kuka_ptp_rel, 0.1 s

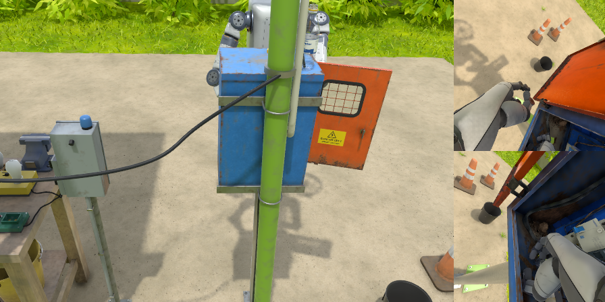R joints 21 23 -51 67 51 -28 -39, 447 -69 1003, 18 -4 -98, 54 84 6, 10, tips 18 29 106, 18 65 108, 6 43 74, -10 40 66, -22 39 60. L joints 50 0 -114 102 28 -115 -91, 307 16 1147, 89 5 -45, 39 -61 69, 0, tips 33 -78 94, 29 -110 121, 6 -40 64, -10 -37 59, -22 -38 55. Torso joints 937. Camera 1777 -324 2029, -82 5 -57, 4 100 3

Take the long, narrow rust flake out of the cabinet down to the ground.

R: PTP_REL {A1 0.26, A2 -0.19, A3 -0.18, A4 -0.81, A5 0.99, A6 0.09, A7 -0.48}
R: GRIP(10.2)
